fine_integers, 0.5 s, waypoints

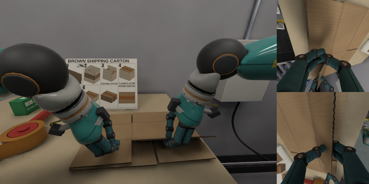R 460 -92 65, 23 23 -94, -97 -4 -25, 0, tips 0 0 141, 12 13 145, -12 16 145. L 433 71 65, 36 -29 -89, 93 12 34, 0, tips 0 1 143, 12 -2 145, -12 -2 146. Base. Head 0 20. Camera 201 0 298, 94 0 -34, 0 -100 0
46001,-9162,6477,-20526,19108,-173,0,0,-48,14130,1151,1271,14535,-1152,1643,14534,43338,7141,6538,18174,19521,495,0,0,126,14335,1151,-237,14508,-1152,-182,14570,0,0,0,-12,3500

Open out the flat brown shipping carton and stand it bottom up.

45975,-9174,6433,-20528,19136,-139,0,0,1360,13319,1151,-404,13736,-1152,111,13906,41065,1529,5827,17532,19090,3299,0,0,-1430,13361,1152,968,13903,-1151,1118,13870,-6,18,1,-10,3497
